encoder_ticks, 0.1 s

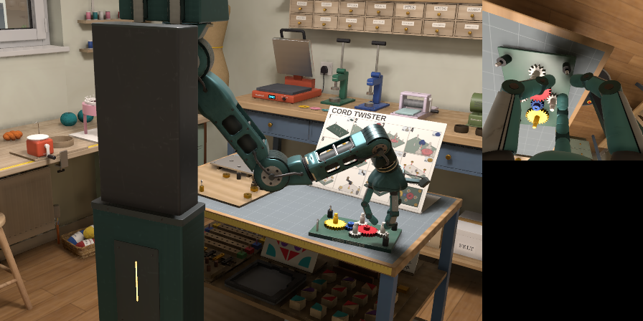R joints 71 31 86 27 -87 140, 294 -464 79, 0 -1 -100, -91 42 0, 26, tips 0 -21 152, 19 11 152, -19 11 152. Torso joints 720. Base. Camera -1104 -643 651, 88 37 -29, 40 -92 2
2854,2405,3025,2358,1061,3642,26,0,-21,152,19,11,152,-19,11,152,720,0,0,2048

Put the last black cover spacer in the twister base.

2806,2374,3128,2357,995,3680,27,0,-22,152,20,11,152,-20,11,152,720,0,0,2048
